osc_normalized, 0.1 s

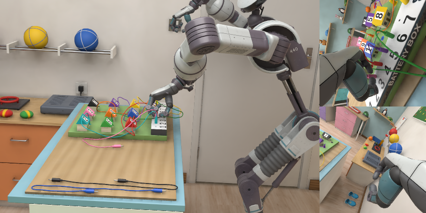R 525 -450 401, 0 0 -100, 100 0 0, 8, tips 24 39 134, 26 79 135, 9 55 93. L 583 252 83, 12 53 -84, -97 22 0, 5, tips 24 -40 133, 26 -77 135, 9 -55 94. Base. Camera 419 2120 688, 8 -96 -28, -99 -9 5

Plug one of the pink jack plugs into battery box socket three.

[0.000, 0.000, 0.000, 0.000, 0.000, 0.000, 0.87, 0.000, 0.000, 0.000, 0.000, 0.000, 0.000, 0.000, 0.000, 0.000, 0.003, 0.004, 0.039, 0.000, 0.000, 0.000, 0.90, 0.000, 0.000, 0.000, 0.000, 0.000, 0.000, 0.000, 0.000, 0.000, 0.000, 0.000, 0.000]
